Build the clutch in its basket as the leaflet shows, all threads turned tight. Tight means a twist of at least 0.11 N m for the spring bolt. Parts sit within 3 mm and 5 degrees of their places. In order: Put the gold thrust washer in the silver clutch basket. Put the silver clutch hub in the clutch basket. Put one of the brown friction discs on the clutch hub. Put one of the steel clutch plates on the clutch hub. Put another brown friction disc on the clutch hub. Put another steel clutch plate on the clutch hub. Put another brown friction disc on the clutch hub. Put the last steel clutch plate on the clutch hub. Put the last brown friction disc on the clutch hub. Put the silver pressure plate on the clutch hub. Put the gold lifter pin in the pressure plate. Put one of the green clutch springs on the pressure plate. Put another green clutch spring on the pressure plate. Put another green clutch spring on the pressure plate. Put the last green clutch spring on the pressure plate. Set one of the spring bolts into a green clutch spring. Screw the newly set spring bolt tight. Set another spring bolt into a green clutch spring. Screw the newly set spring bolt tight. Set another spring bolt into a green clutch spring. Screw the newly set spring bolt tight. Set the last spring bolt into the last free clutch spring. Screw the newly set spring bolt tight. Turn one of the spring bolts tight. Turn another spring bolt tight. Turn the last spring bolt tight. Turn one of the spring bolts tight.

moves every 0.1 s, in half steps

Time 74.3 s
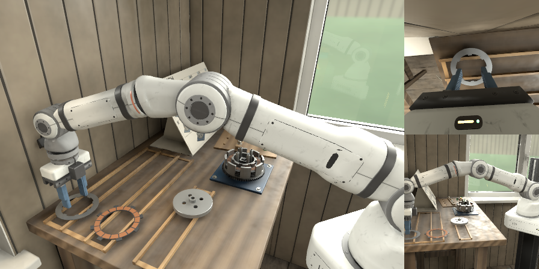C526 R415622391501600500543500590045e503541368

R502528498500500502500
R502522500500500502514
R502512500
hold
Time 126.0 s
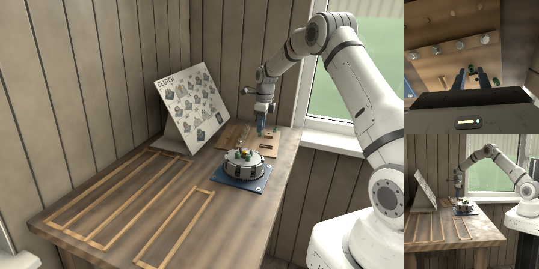C526 R561620503500600500543500590029e579516423

R498526498
R500518500
hold
R500500500
R500498500500500500471
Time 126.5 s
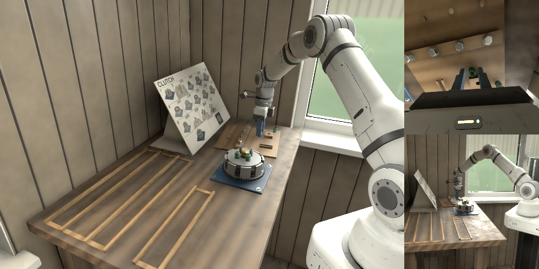C526 R561623503500600500543500590029e578517424

hold
hold
hold
hold
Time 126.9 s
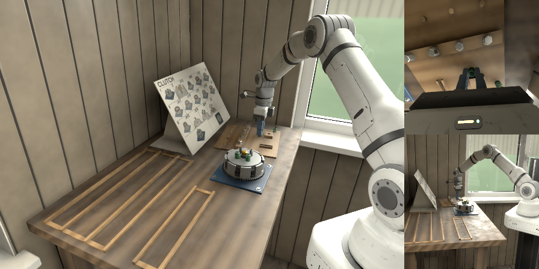C526 R561623503500600500543500590015e578517424

hold
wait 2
R500472498
R498444491500498500500
R490426468500490500500
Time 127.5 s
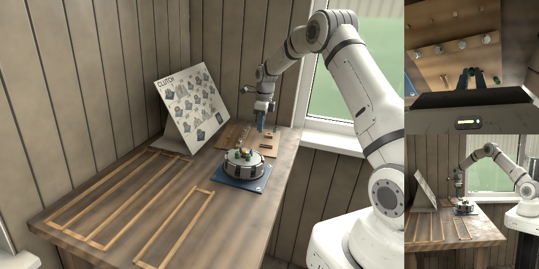C526 R561618503500600500542500591015e578514422

R479430437500480500500
R470442413500472500500
R466454398500468500500
R465462394498468500500
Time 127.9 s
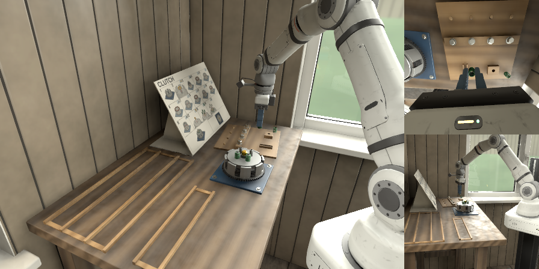C526 R556606487500600501526499597015e577500408

R465464394498468500500
R465464396498468500500
R465464396498468500500
R465464396498468500500
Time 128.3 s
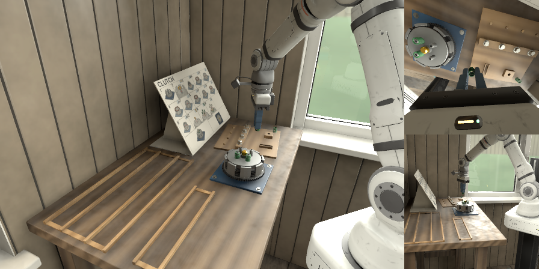C526 R548597463500600500501500600015e577488392

R465464394500468500500
R465466394500468500500
R466476398498468500500
R473510426498476502500
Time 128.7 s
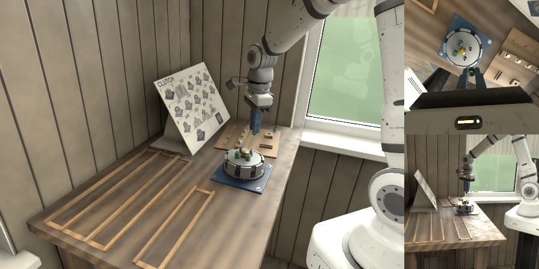C526 R541592441500600501478499598015e578480375

R483542458498486502500
R493542484
R497522495
hold
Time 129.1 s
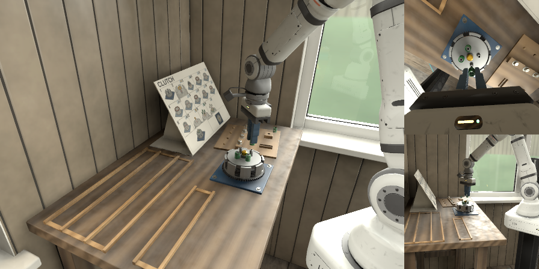C526 R540598438500600500475500597015e577480375

hold
hold
hold
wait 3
R500512500
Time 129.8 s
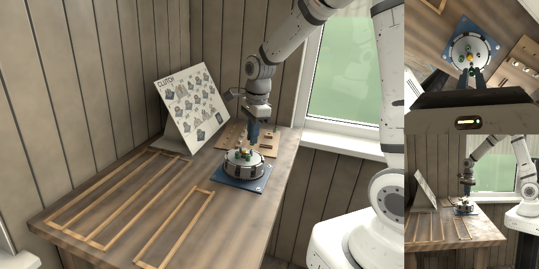C526 R540598438500600500475500597015e577481375

R498524500
R498530500
R498528500
R500526498
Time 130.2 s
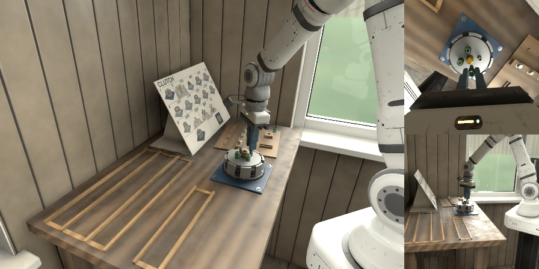C526 R540604438500600500475500597015e575482378

R500522500
R500514500
hold
hold
hold
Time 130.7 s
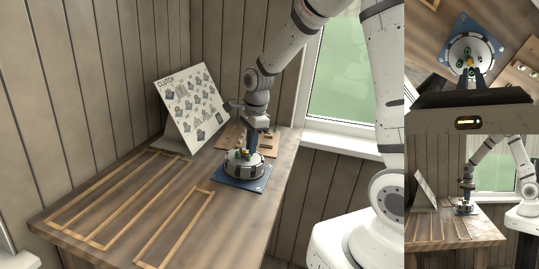C526 R540607438500600500475500597015e574483380

R500506500
R500510500
R500510500
R500504500500498500510
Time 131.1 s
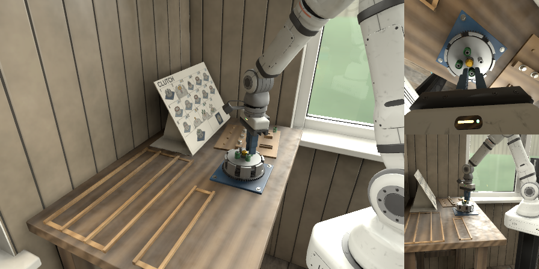C526 R540608438500600500475500597015e573483381

R500502500500498500508
hold
R500500500
hold
hold
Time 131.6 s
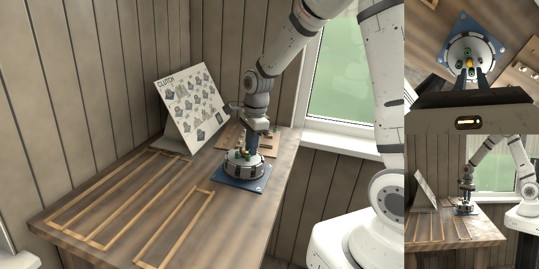C526 R540608438500600500474500597023e573483381

R502476500
R505452507500502500500
R518446534500510500500
R533462563500518500500
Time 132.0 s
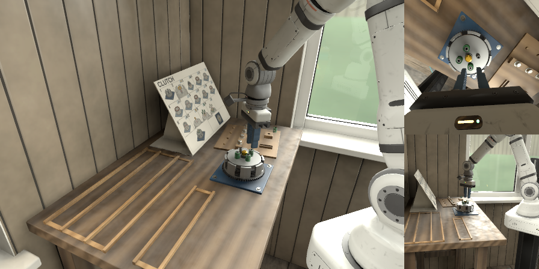C526 R541601440500600500476500597023e576482378

R545484586500522500500
R550500593500524498503
R551510595500524498500
R551514595500524500500
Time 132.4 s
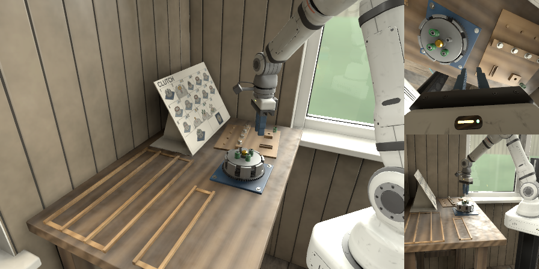C526 R550600459500600500493500600024e578486388

R551512595500526500500
R552510593502526500500
R549510595502524498500
R551510595502524500500
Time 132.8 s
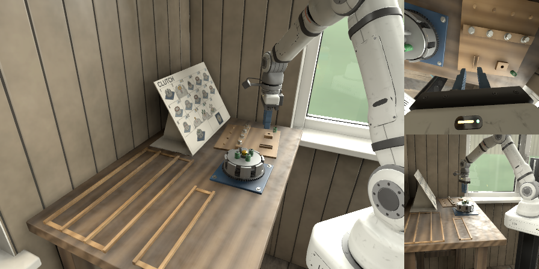C526 R561602478500600500510500599026e580494401

R551512595500526500500
R551512595500526500500
R549512595500524498500
R549512595502524498503
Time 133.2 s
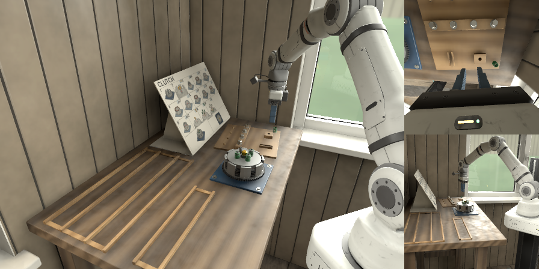C526 R571605498500600499528501596026e584505415

R548522592502524500500
R543532584502522500500
R530550557500514500500
R513556527
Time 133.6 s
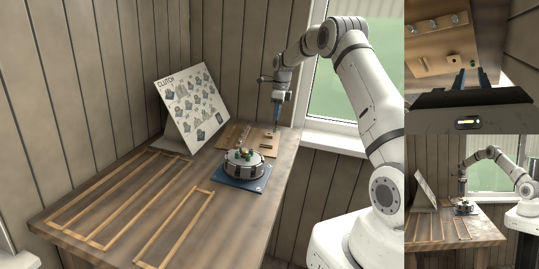C526 R579611514500600499541501591029e588520427

R503544507502502500500
R500520500
R500504498
R500500500
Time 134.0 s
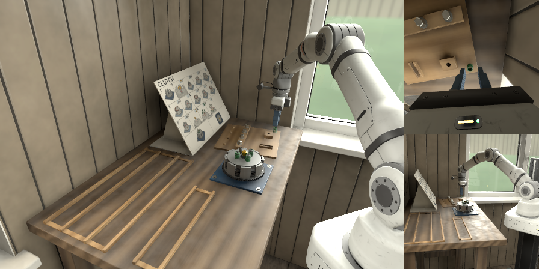C526 R580617515500600500542500591029e588522429

hold
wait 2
R497512495
R495526493
R497532493
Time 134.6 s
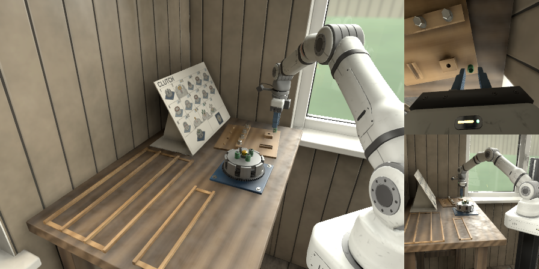C526 R579620514500600500542500591029e588523429

R498526498
R500516500
hold
hold
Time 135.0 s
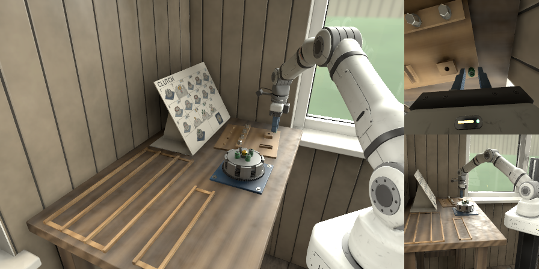C526 R579624514500600500542500591029e588524430

R500498500500500500471
hold
hold
hold
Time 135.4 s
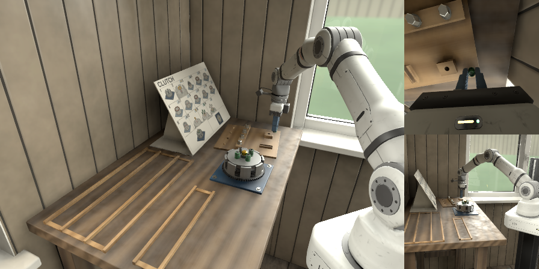C526 R579623514500600500542500591016e588524430

hold
hold
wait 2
R500476498
R497450493500502500500
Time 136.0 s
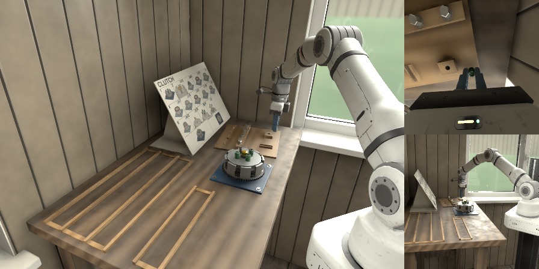C526 R579621514500600500542500591015e588524429

R482430474500508500500
R467432451500514500500
R450444430500520500500
R443460416498522500500
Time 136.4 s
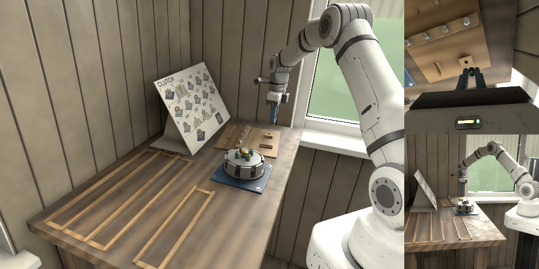C526 R572608503500600501552499585015e585511421

R442470410498524500500
R441474412498524500500
R439472411500524500500
R439472411500524500500
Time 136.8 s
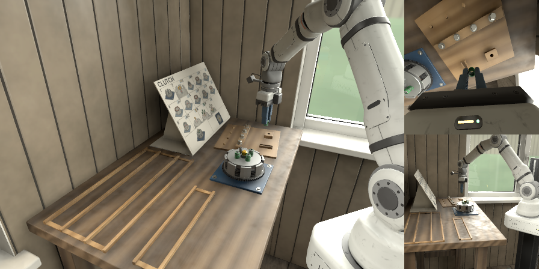C526 R560603485500600501566499575015e580498407

R439470411498526500500
R441470412498526502500
R441472414500524502500
R441472412500524502500
